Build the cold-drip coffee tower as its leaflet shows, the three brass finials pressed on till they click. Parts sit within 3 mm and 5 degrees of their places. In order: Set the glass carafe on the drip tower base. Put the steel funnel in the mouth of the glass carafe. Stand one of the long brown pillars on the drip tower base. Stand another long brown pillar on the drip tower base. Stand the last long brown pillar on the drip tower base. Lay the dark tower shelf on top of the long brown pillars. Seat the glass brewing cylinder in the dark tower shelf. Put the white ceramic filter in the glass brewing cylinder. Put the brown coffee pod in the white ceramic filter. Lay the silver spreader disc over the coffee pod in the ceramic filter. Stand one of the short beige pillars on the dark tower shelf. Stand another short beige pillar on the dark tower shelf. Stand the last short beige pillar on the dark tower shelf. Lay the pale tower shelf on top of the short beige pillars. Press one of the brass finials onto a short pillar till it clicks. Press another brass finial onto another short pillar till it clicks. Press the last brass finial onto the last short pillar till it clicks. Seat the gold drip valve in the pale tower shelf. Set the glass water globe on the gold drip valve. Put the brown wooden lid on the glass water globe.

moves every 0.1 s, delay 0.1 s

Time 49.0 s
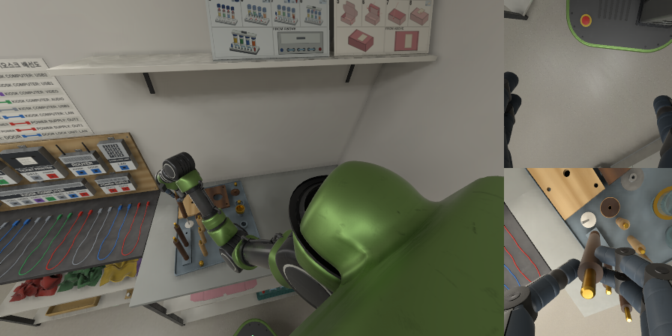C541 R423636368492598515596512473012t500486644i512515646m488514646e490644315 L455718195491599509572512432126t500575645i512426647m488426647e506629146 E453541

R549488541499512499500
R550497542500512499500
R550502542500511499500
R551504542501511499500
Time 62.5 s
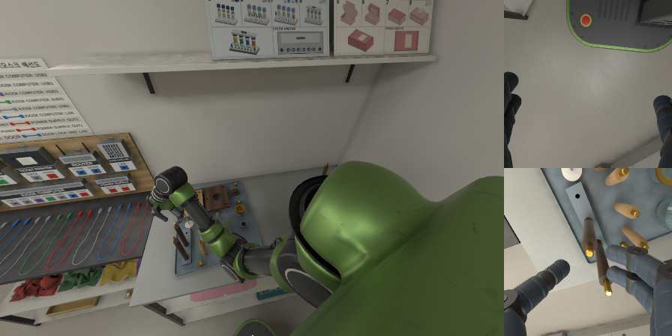C541 R419651345500600500600500497035t500473645i512526647m488526646e491649305 L455718195491599509572513432126t500575645i512426647m488426647e506629147 E453541

R501508499
R501517499
R501525499
R501527500
R501528500
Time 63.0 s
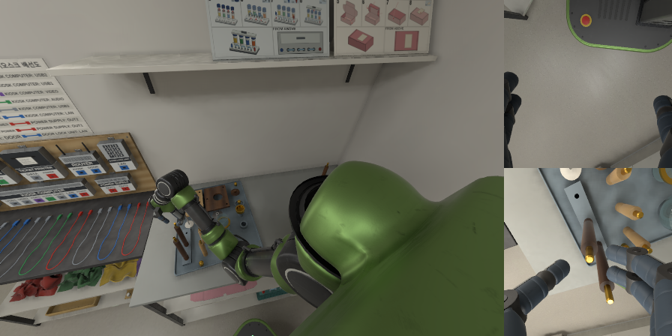C541 R419657344500600500600499497035t500473645i512526647m488526646e494651303 L455718195491599509572512432126t500575645i512426647m488426647e506629147 E453541

R501527500
R501524499
R501519499
R501511499
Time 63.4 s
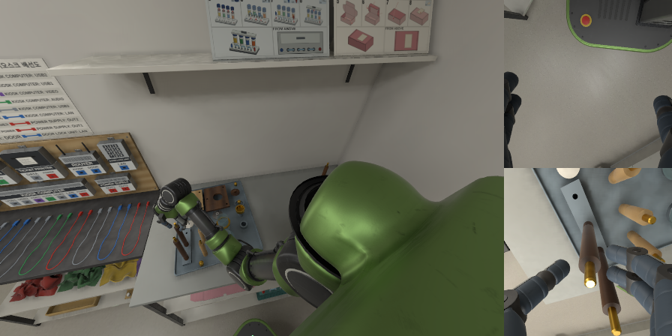C541 R422666345501600499600499496035t500473645i512526647m488526646e500653300 L457719195491599509572513431126t500575645i512426647m488426647e507630146 E453541

R501505499
hold
Rt500504500i500496500m500497500
Rt500511500i500488500m500489500
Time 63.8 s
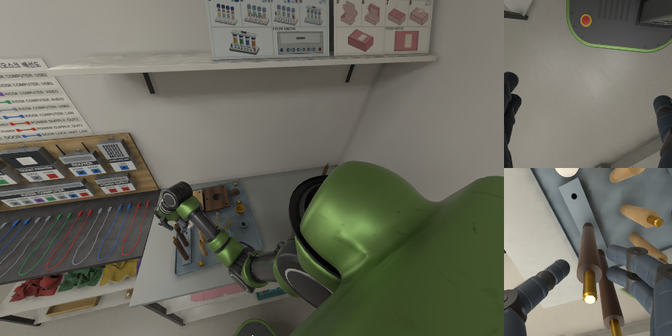C541 R423669345500600500600500496035t500473645i512526647m488526646e501654299 L457719195491599509572513431126t500575645i512426647m488426647e507630146 E453541

R500499500t500511500i500488500
Rt500511500i500489500m500489500
Rt500505500m500496500
Rt500499500i500499499m500496500
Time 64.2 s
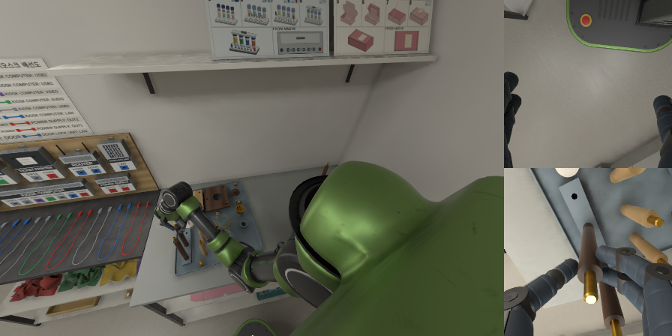C541 R422669345500600500600500496014t500484646i512515647m488515647e501654299 L457719195491599509572513431126t500575645i512426647m488426647e507630146 E453541

Rt500505498i500494498m500497499
Rt500511495i500490496m500493497
Rt500517493i500487495m500491496
Rm500491496
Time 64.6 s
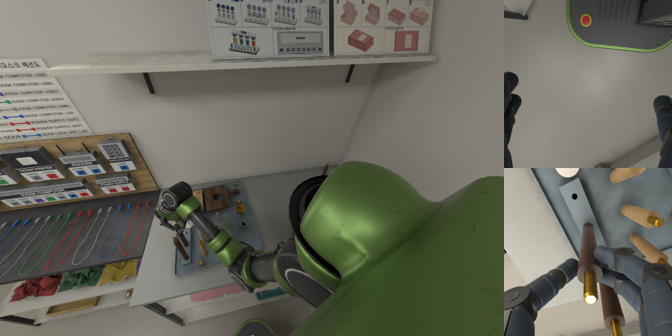C541 R419668345500600500600500497012t500485645i512514647m488513646e498653300 L455718195491599509572512432126t500575645i512426647m488426647e506629147 E453541

Ri500487495
Rt500514494
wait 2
R501487499
R501472500
R502453501
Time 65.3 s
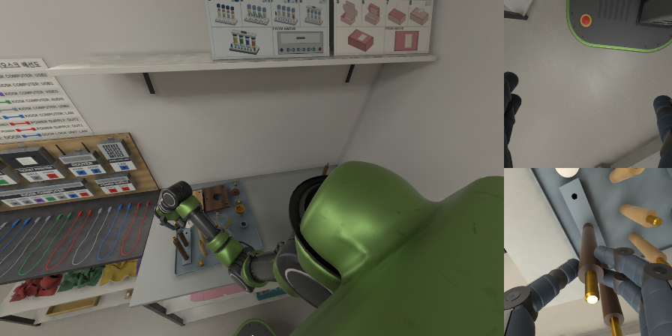C541 R419665344500600500600500497011t500486645i512514647m488513646e496653300 L455718195491599509572512432126t500575645i512426647m488426647e506629147 E453541

R505441503
R513433508501503501500
R522433514501507502500
R533440522504510506500
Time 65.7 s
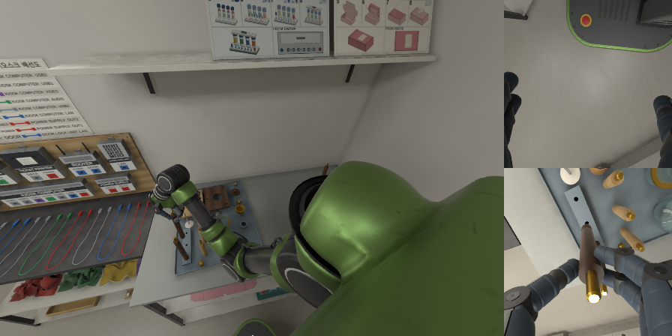C541 R422643347499600501600501494011t500486645i512515647m488513646e490647308 L455718195491599509572512432126t500575645i512426647m488426647e506629147 E453541

R543449529508511510500
R552462535510512511500
R557473538509512509500
R560484540507512505500
